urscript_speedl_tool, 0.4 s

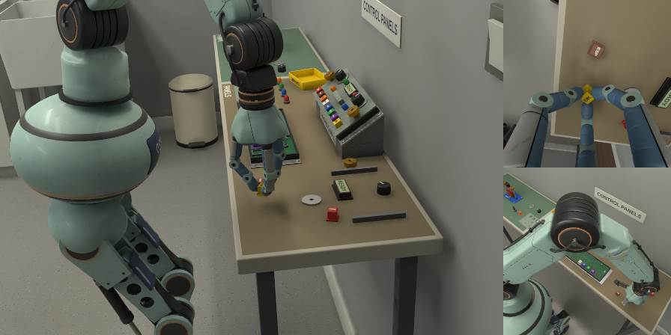R -15 499 970, 0 100 0, 98 0 -22, 15, tips 0 -15 146, 13 8 145, -14 8 146. Base. Camera 542, -3 43 90, 100 7 0

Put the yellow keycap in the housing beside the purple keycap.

speedl(in_tool([0.007, -0.003, -0.019, 0.00, 0.00, 0.09]), a=5)
rq_move(255)
set_thumb([0.000, 0.000, 0.000])
set_index([-0.002, -0.002, -0.001])
set_middle([0.003, -0.003, -0.001])
set_base([0.000, 0.000, 0.000])
